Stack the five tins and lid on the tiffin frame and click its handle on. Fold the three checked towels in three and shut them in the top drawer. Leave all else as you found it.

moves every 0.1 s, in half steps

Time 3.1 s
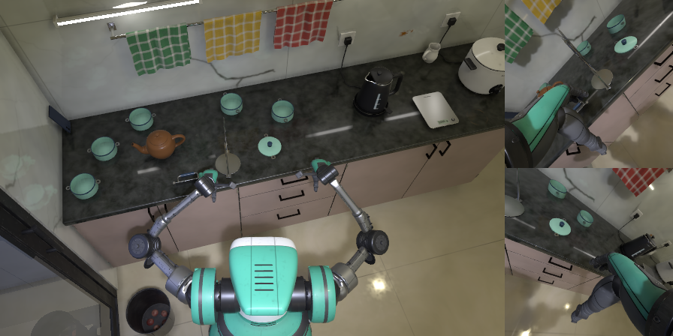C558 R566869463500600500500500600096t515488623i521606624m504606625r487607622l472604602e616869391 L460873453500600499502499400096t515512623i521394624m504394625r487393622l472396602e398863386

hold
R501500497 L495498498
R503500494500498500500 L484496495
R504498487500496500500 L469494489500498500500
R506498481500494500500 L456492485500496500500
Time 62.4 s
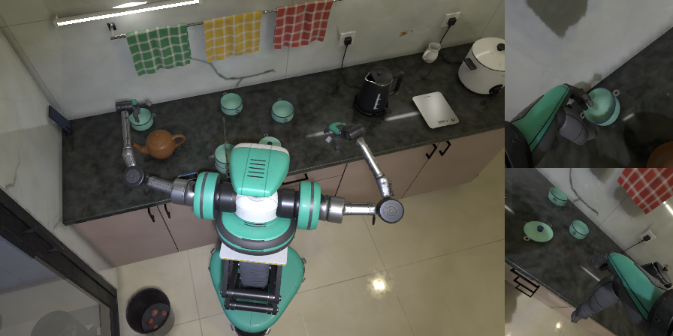C558 R589867509500600500468500595096t515488623i521606624m504606625r487607622l472604602e632851416 L359890561500600499523499403040t515480624i524426625m506426625r490460566l478461559e380861459

L501586502
L500576500
L500560500
L500546500
L502532499
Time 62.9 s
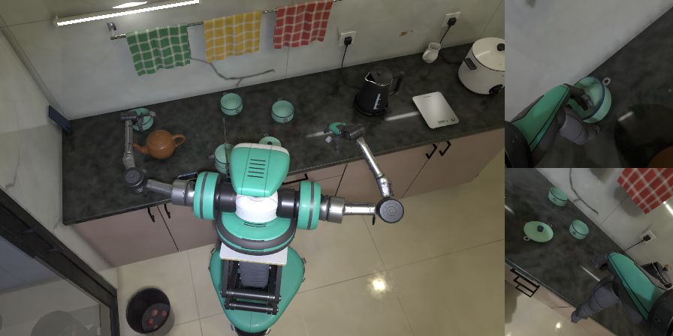C558 R589867509500600500468500595096t515488623i521606624m504606625r487607622l472604602e632851416 L359907562500600499523499403040t515480624i524426625m506426625r490460566l478461559e379861455

L500520500
L500510500
hold
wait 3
Lt500498500i500503500m500502500
Lt500495500i500505500m500505500
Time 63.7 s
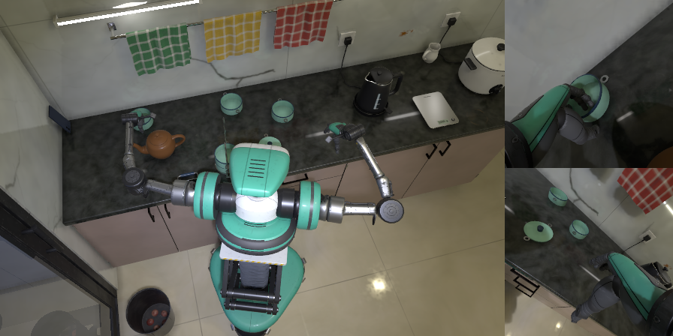C558 R589867509500600500468500595096t515488623i521606624m504606625r487607622l472604602e632851416 L359909562500600500523500403037t515479624i524427625m506427625r490460566l478461559e379861455

Li500505500
Lt500496500i500505500m500505500
Lt500497500i500505500m500505500
Lt500497500i500505500m500505500
Lt500497500i500505500m500505500
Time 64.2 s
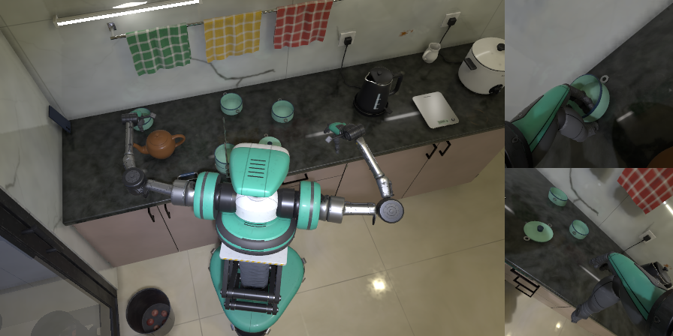C558 R589867509500600500468500595096t515488623i521606624m504606625r487607622l472604602e632851416 L359909562500600500523500403023t515473624i524436625m506435625r490460566l478461559e379861455

Lt500497500i500505500m500505500
Lt500497500i500505500m500505500
Lt500496500i500505500m500505500
Lt500496500i500505500m500505500
Lt500496500i499506500m500505500
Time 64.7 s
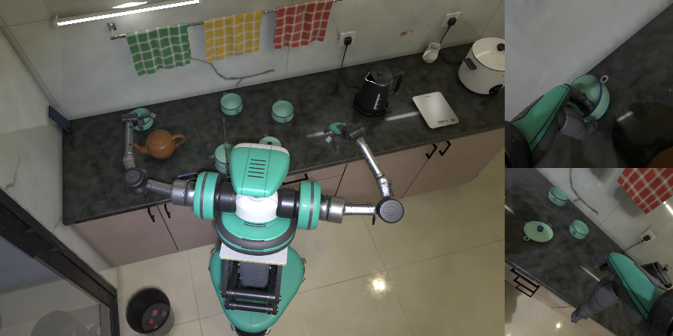C558 R589867509500600500468500595096t515488623i521606624m504606625r487607622l472604602e632851416 L359909562500600500523500403010t515468624i524443626m506443625r490460566l478461559e379861455

Lt500496500i499506500m500505500
Lt500496500i500505500m500505500
Lt500496500m500504500
Lt500496500i500501499
Lt500494498i499505498m500503498
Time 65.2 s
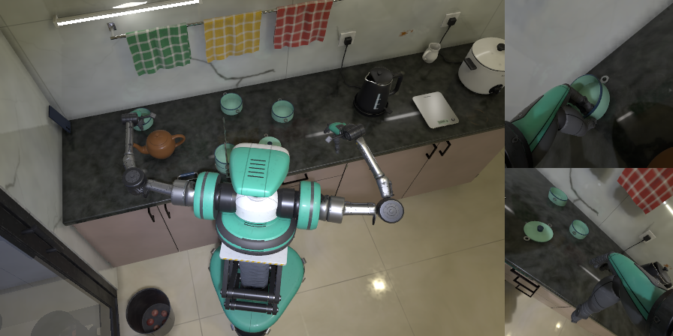C558 R589867509500600500468500595096t515488623i521606624m504606625r487607622l472604602e632851416 L359909562500600500523500403001t515464625i524448626m506448626r490460566l478461559e379861455

Lt502482493i497511496m499509495r500500498l501499498
Lt504470486i495516493m498515491r500500497
Lt504468484i495517492m498516491r500500497l501499497
Lt504467483i493517492r500500497
Lt505467483r500500497l500500498
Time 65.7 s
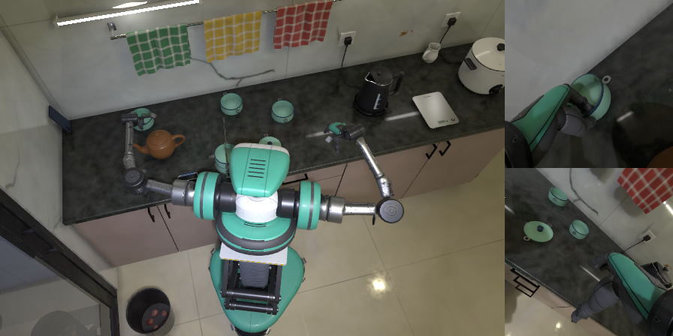C558 R589867509500600500468500595096t515488623i521606624m504606625r487607622l472604602e632851416 L359909562500600500523500403000t514462624i524451625m507449625r490460562l479460556e379861455

Lm498516490r500500497l500500498
Lr500500497l500500498
hold
L500498500r500499497l500499498
L500490500503500501500
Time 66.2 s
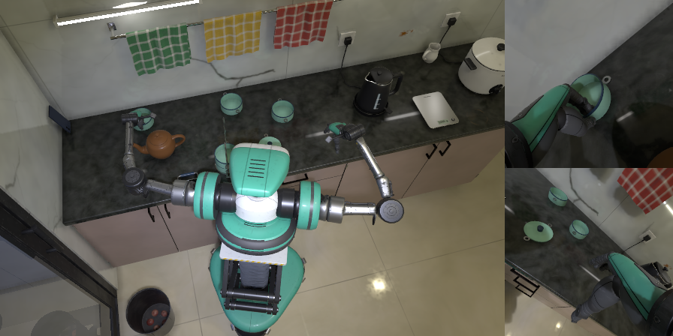C558 R589867509500600500468500595096t515488623i521606624m504606625r487607622l472604602e632851416 L359908562500600500523500403000t514462624i524451625m506449625r490459558l478459553e379861455

L500482500504500503500
L501470497505500502500r500499499l500499499
L501456497508500503500
L500442496511500503500
L502434495513500502500t506468484i494518491m499517490r499499499l500500499
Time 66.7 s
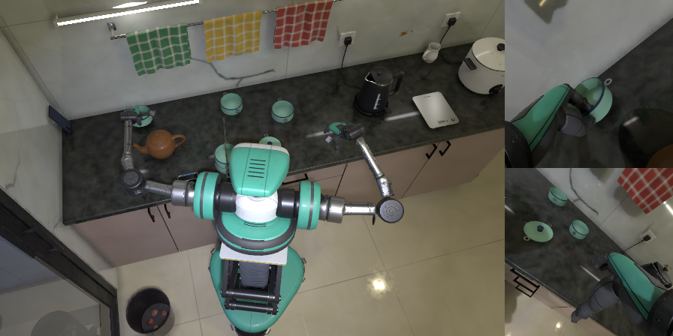C558 R589867509500600500468500595096t515488623i521606624m504606625r487607622l472604602e632851416 L359898561497600507522507403000t514462623i524450626m506449625r490458556l478458551e378858452

L503428492514500502500e494486476
L503426489513500502500
L502428483510500502500
L504430478510500502500
L506430472510500502500
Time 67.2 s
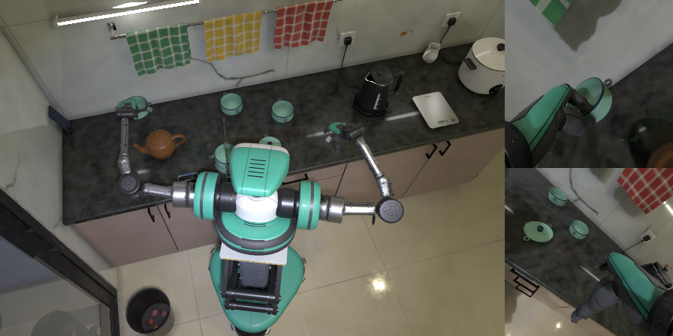C558 R589867509500600500468500595096t515488623i521606624m504606625r487607622l472604602e632851416 L360879558495598517522518404000t514462623i523450626m506449625r490458556l478458551e377854445

L504432469507500501500
L505440470504500500500
L505448475504500500500
L504458478
L502466483503500501500
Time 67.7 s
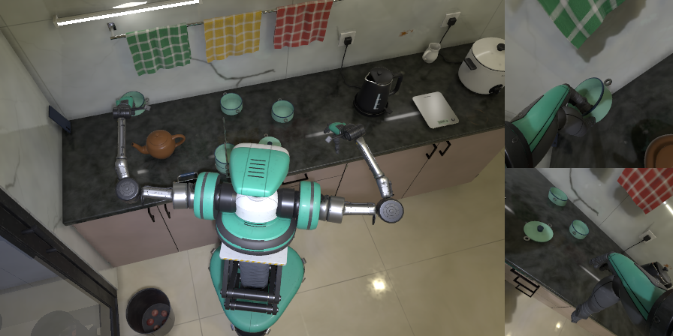C558 R589867509500600500468500595096t515488623i521606624m504606625r487607622l472604602e632851416 L361865551495598521522522405000t514462623i523450626m506449625r490458556l478458551e378850438

L501476488
L501482493
hold
L502496499
hold
hold
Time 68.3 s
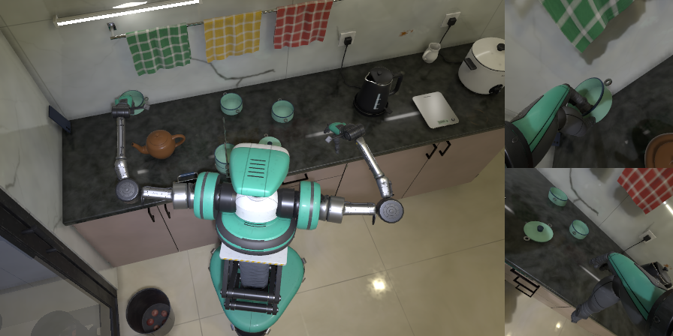C558 R589867509500600500468500595096t515488623i521606624m504606625r487607622l472604602e632851416 L361862550495597522522522405000t514462623i523450626m506449625r490458556l478458551e378850437

L508494494500504500500
L515488485500508500500
L524478476503512501500
L533472469503516501500
L544462459500522500500
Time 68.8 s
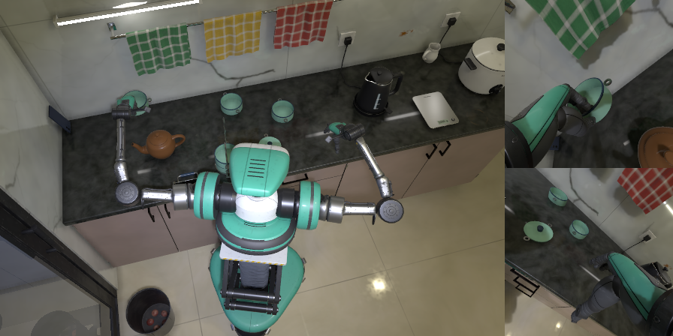C558 R589867509500600500468500595096t515488623i521606624m504606625r487607622l472604602e632851416 L366859546496597523514523404000t514462623i523450626m506449625r490458556l478458551e378848433

L552456453500526500500
L556452448500530500500
L560452446498530501500t507468484m498518488r500499500
L562450445498532501500
L563450447499532498500e498510496
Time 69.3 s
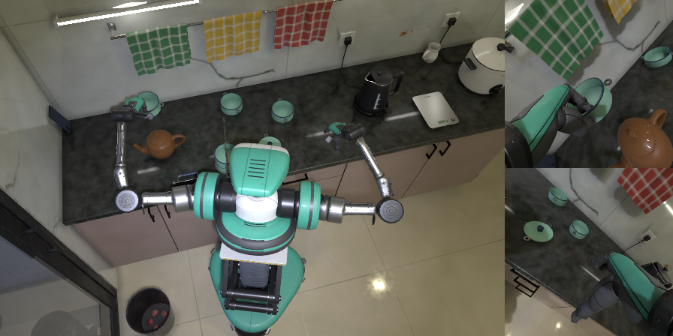C558 R589867509500600500468500595096t515488623i521606624m504606625r487607622l472604602e632851416 L381846532501597523489523403000t515462624i523450626m507449625r490457556l478458551e379848426

L564454449499534498500
L565456452500534500500
L566462459500534500500
L567466465499536498500
L568472471497536499500
